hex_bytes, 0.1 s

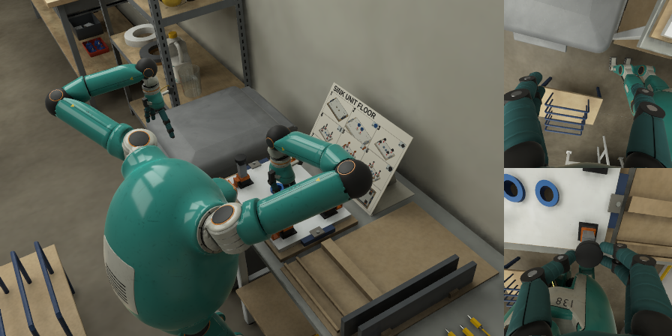R -7 1123 1191, 0 100 -1, 63 -1 -78, 32, tips 0 -25 145, 12 25 146, -12 25 146. L -434 1083 1579, 0 100 0, 63 0 -77, 126, tips 0 75 145, 12 -74 147, -12 -74 147. Base. Camera 2158, -6 64 77, 100 9 0

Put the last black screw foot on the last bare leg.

80180081B800800800DC9800800800800800800800800800800800800800800800000800800800800800800800800800800800800
